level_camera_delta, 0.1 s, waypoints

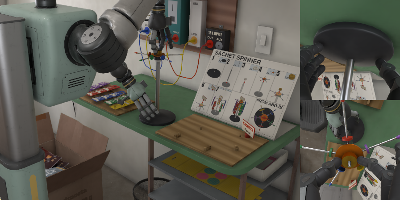R 35 372 1496, 2 100 -2, 45 0 89, 27, tips 0 -25 144, 23 84 143, 0 21 145, -23 79 145. L 12 645 1493, 61 79 -8, -1 11 99, 95, tips 0 57 145, 23 -55 146, 0 -55 147, -23 -55 147. Base. Camera 682, 0 37 93, 100 0 0

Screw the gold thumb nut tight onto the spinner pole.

R500500502500498501499t500501500i500500500m500500501r500500500 L498508499497500502501t500500500i500500500m500500500r500500500 B500500500
